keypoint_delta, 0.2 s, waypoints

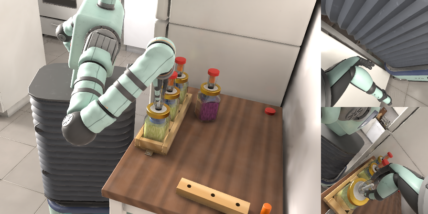R 36 511 852, 1 100 1, 23 -1 97, 29, tips 13 16 105, 18 59 105, 3 57 105. L -207 1008 1489, 0 100 0, -68 0 73, 81, tips 13 10 103, 18 -89 104, 3 -89 105. Base. Camera 1521, 4 55 84, 100 -8 0

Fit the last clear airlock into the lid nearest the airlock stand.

R500492500497501491503501510t500494500i500507500m500508500 L500500500499500500500500500 B500500500
